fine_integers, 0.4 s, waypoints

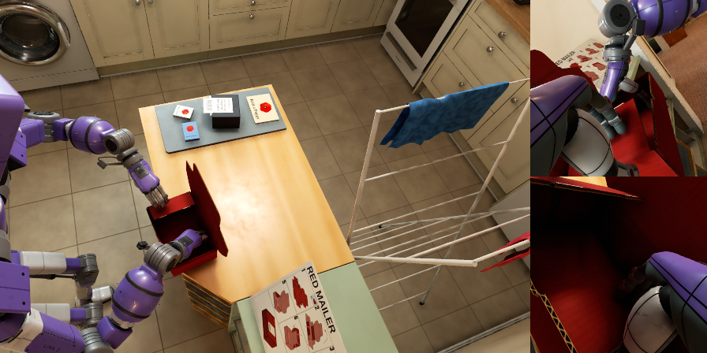R 498 -72 817, 2 0 -100, 80 60 1, 73, tips 14 1 124, 21 88 126, 4 91 125, -12 91 122. L 431 86 896, 20 -34 -92, -32 86 -39, 38, tips 15 -18 125, 21 -69 126, 4 -72 126, -12 -73 122. Base. Camera 486 -489 1986, 26 45 -86, 94 -33 11
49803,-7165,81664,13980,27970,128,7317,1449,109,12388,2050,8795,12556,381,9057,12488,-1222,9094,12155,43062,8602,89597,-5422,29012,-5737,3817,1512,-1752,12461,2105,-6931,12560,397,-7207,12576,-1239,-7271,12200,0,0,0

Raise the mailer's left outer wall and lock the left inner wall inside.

49666,-7295,80446,13945,28000,114,7103,1475,463,12468,2066,8915,12573,382,9073,12498,-1220,9111,12155,43827,8274,87239,-2964,29342,-2778,2400,1514,-2872,12357,2108,-6109,12475,397,-6406,12472,-1239,-6671,12200,1,5,1
